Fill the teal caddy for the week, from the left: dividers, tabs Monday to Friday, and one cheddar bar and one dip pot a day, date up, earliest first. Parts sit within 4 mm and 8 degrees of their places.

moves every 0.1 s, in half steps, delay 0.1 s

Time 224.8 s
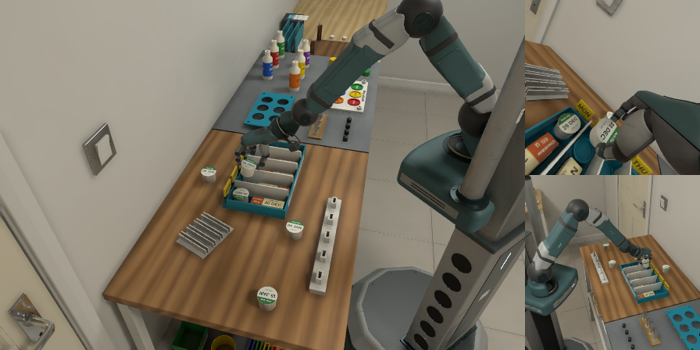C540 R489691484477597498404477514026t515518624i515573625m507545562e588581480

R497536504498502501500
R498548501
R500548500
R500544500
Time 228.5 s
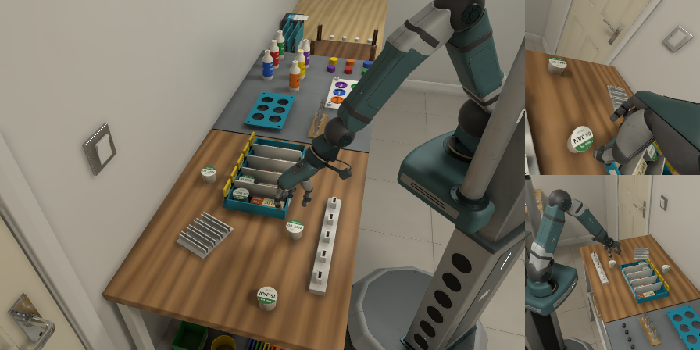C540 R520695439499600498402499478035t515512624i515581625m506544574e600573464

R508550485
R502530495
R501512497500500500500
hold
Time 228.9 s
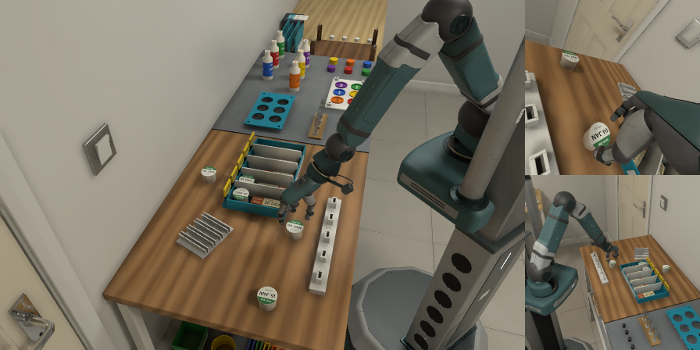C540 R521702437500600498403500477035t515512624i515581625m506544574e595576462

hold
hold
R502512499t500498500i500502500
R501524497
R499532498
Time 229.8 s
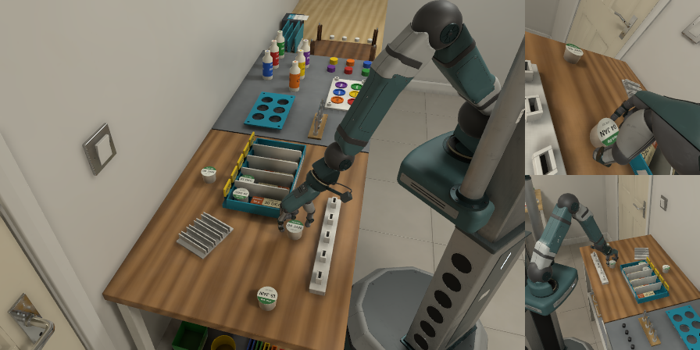C540 R521709437500600498403500477038t515510624i515583625m506544574e591580460

hold
Rt500511500i500489500
Rt500505500i500496500m500500499
Rt500504500i500497500m499500500
Rt500499500i500498500
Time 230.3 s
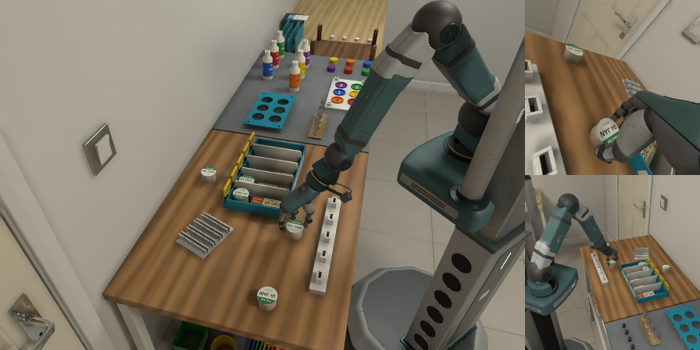C540 R521709437500600498403500477029t515516624i515578626m506544574e591580460

Rt500503500i500493500m500500499
Rt501507499i501490498m501500497
hold
Rt501509499i501492499m500500497
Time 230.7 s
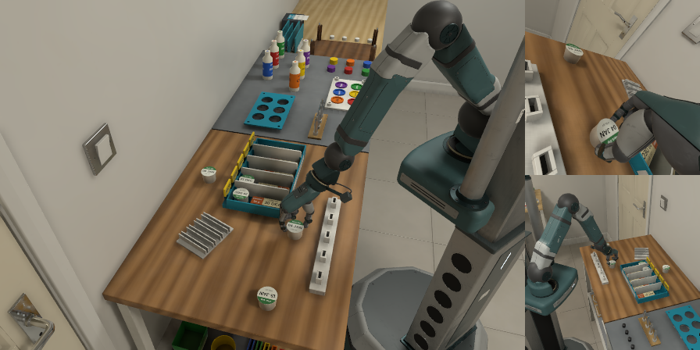C540 R521709437500600498403500477027t515516624i515573625m507544572e591580460

Rt500509499m500500497
Rm500500497
Rm500500497
R500490500
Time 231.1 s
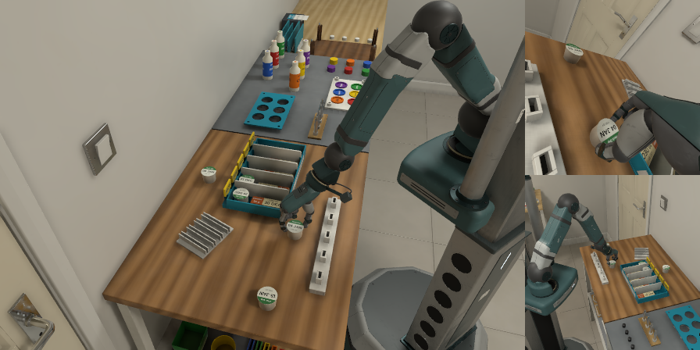C540 R521709437500600498403500477026t515517624i515574626m507544568e591580460

R500476500m500500497
R500454500
R500428500t501508499m500500497
R501412502
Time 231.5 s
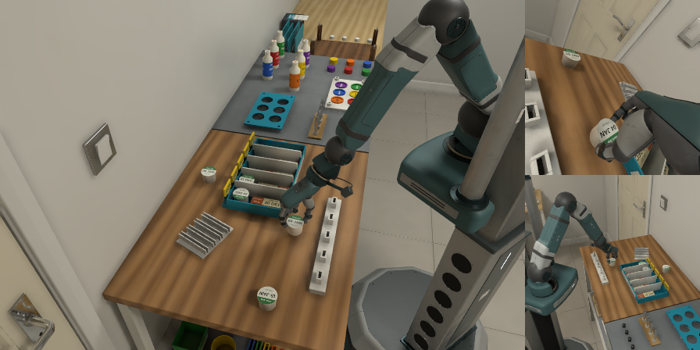C540 R521700437500600498403500477026t515517624i515574626m507544565e597575462

R499408507
R490426528499506503500m500501499
R472456562499514507500
R460482591500520509500
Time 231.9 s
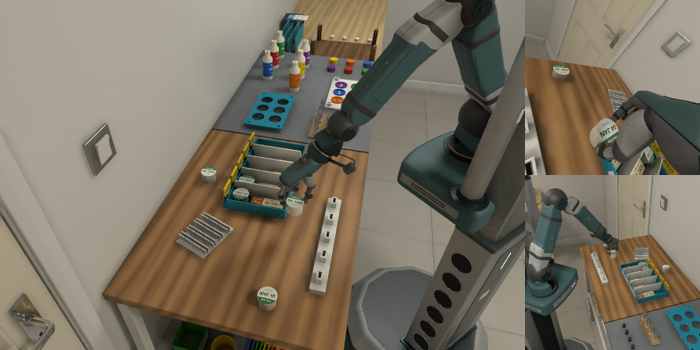C540 R518685443498600497402497481027t515517624i515574626m506544563e606569466

R456496605501520511500
R455500607501522511500
R455500607501522511500
R455500607501522511500
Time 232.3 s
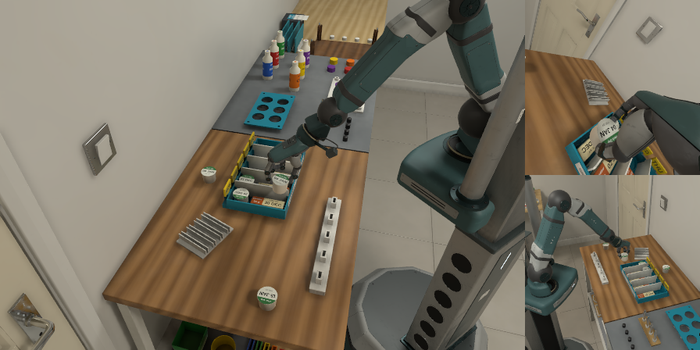C540 R509684464491600498401491496027t515517624i515574626m506545563e603571472

R456502609501522511500
R456500609502522512500
R456500609502520512500
R457506604501520511500
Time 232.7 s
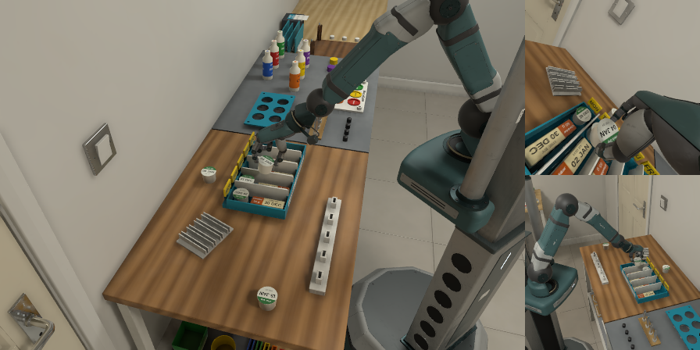C540 R499684485483598501402483511027t515517624i515574626m506545563e597574479

R462516595501518511500
R472526571500514509500
R486532539
R498528513
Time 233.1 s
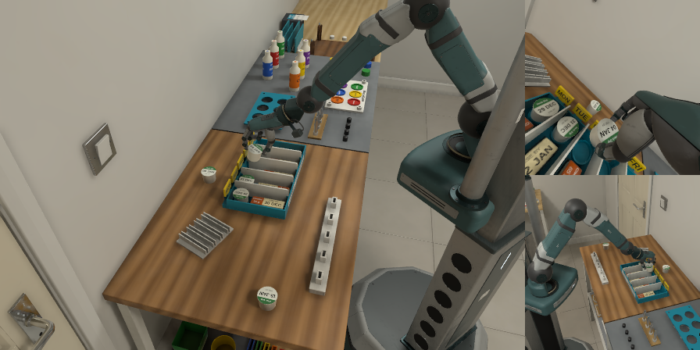C540 R493689499478598502405478521027t515517624i515574626m506545563e591579485

hold
R501504502
hold
hold
R500514500
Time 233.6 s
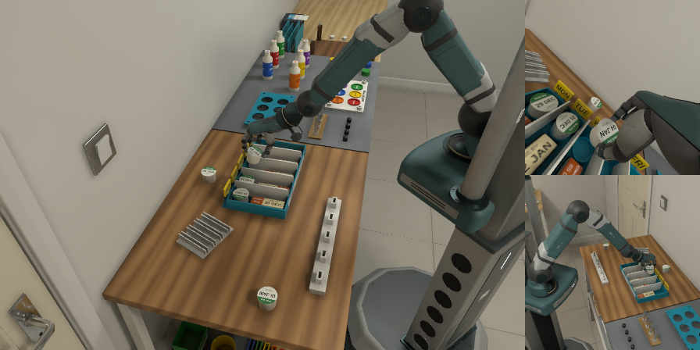C540 R493691499478597503405478521027t515517624i515574626m506545563e590580485

R500528500501500502500
R498542501
R500548500
R500546500
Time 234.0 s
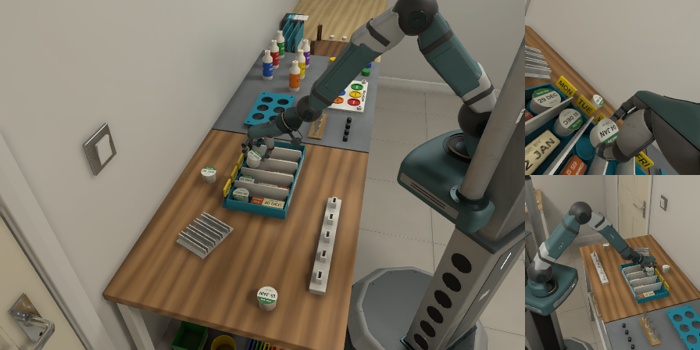C540 R492698500477597503405477520027t515517624i515574626m506545563e585584486

R500538500
R500528500
R500518500
hold
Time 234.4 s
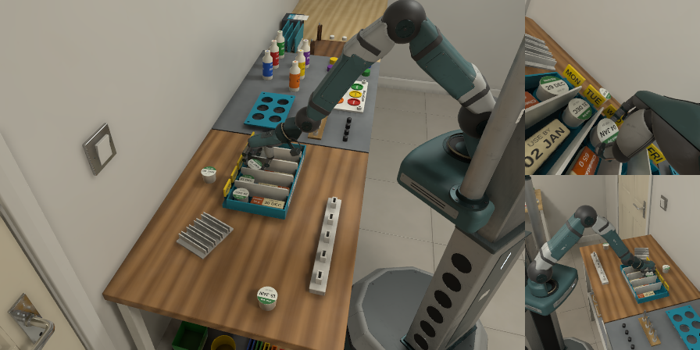C540 R492705500477597503405477520027t515517624i515574626m506545563e581588486

hold
hold
hold
R500500500t501506499i500494499
Rt500502500i500498500
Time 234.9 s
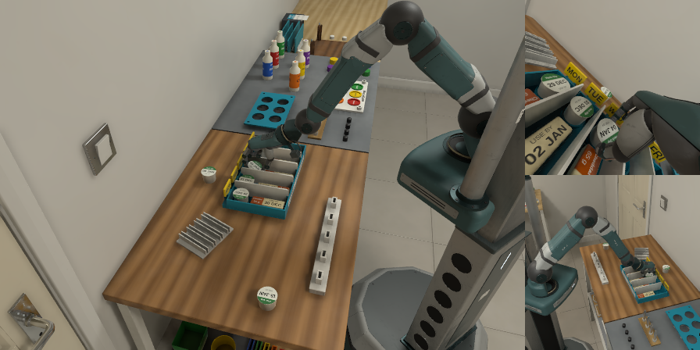C540 R492706499477597503405477520027t515517624i515574626m506545563e581588486

Rt500499500i500501500
Rt500497500i501503500
Rt500495500i500505500
Rt500494500i500507500m500499505
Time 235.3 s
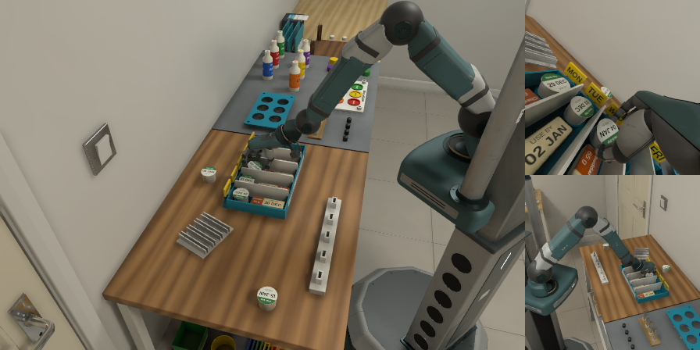C540 R492706499477597503405477520032t515514624i516577626m506545563e581588486

Rt500497500i500505500m500500506
Rt500498500i500502500m500500506
Rm500500506
Rm500499505
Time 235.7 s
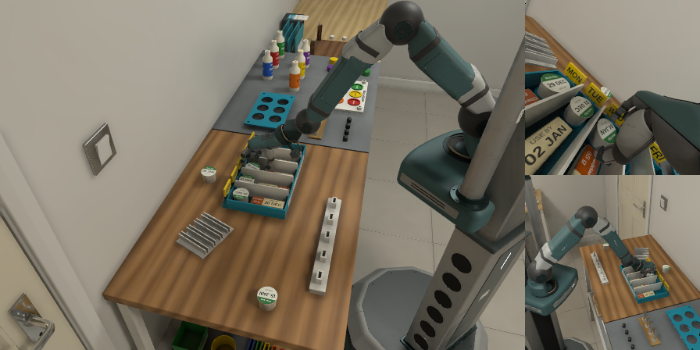C540 R492706499477597503405477520036t515511624i516582626m507544571e581588486

R500498500
R502488499
R502472499t500501500
R500446500
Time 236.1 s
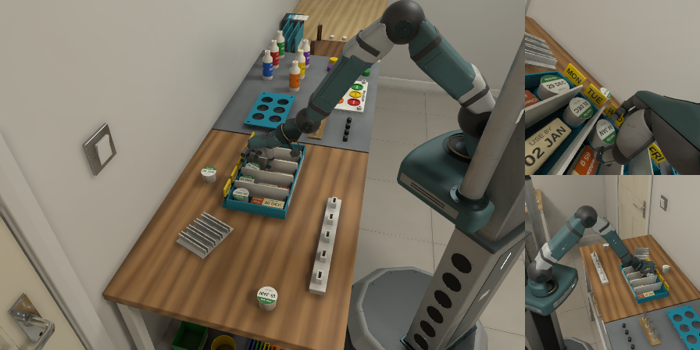C540 R493703499477597503405477520036t515511624i516582626m506543574e583587486

R491428500501498497500
R458434497500496491500
R420456494499494485500
R393480493499494480500
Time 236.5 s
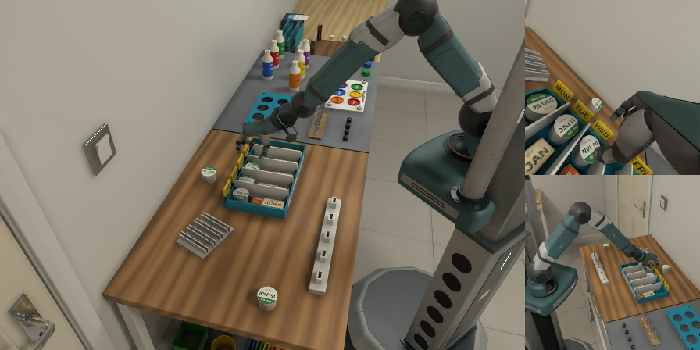C540 R485691499482598502403482518036t515512624i516582626m506543574e585584485

R385494493499492480500
R384500493500492482500
R390510492500494482500m500500501
R418534494500496487500
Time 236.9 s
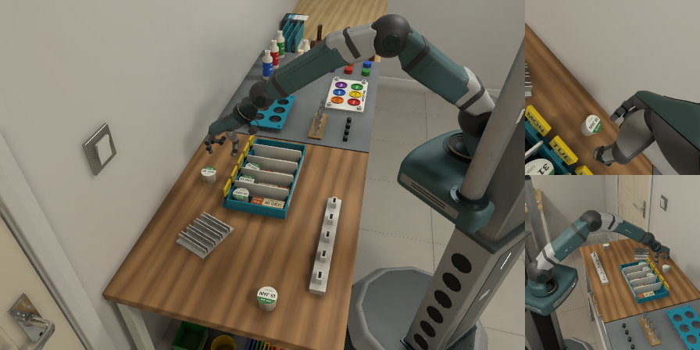C540 R462691497497600501401497513035t515512624i516582626m506543574e571601485

R452556496501496493500
R479558500
R493546499
R500526500
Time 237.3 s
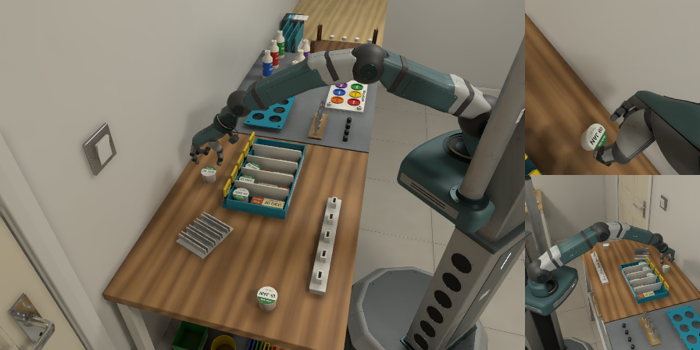C540 R455701497501600502401501512035t515512624i516582626m506543575e565614485

hold
hold
hold
R499512498t500499500i500502500
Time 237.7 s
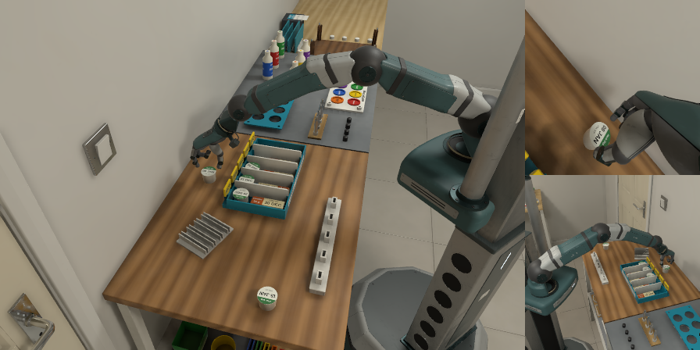C540 R455702497500600502401500512035t515512624i516582626m506543575e565614485

R499524498
R499530498
R500526500t500499500
R500518500
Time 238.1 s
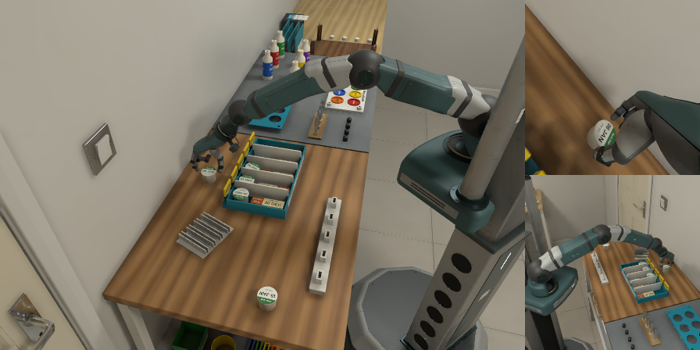C540 R455708497500600501401500512037t515511624i515583626m506543575e564617485

hold
hold
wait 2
Rt500506500i500495500
Rt500502500i500499500
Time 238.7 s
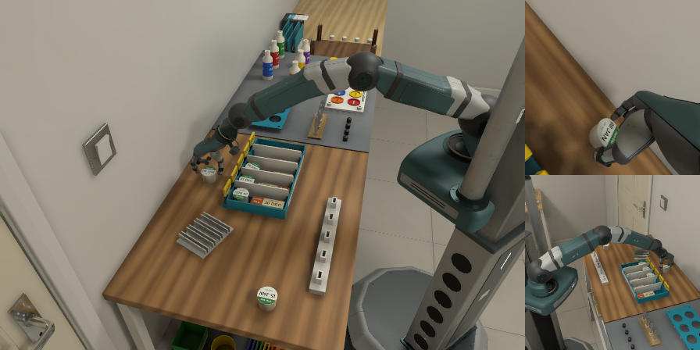C540 R455709497500600501401500512036t515512624i515582626m506543575e563618485

Rt500506500i500495500m500500498
Ri500495500m500501500
hold
Rt500503500i500494500m500500501
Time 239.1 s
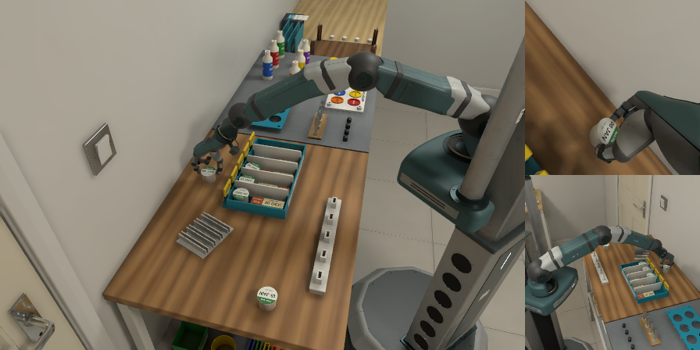C540 R455708497500600501401500512028t515517624i515576626m506544574e563618485

Rt500499500i500498500
Rt500504500i500495499m500500499
Rt501508499i501492498m500500497
hold
Rt500510499i500493499m500500497
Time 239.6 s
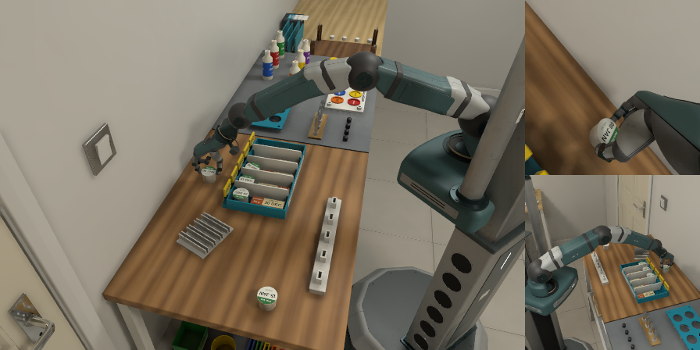C540 R455709497500600501401500512026t515517624i516574625m506544572e563618485

Rt500509499m500500497
Rm500500497
Ri501492499m500500497
hold
R502496499m500500497
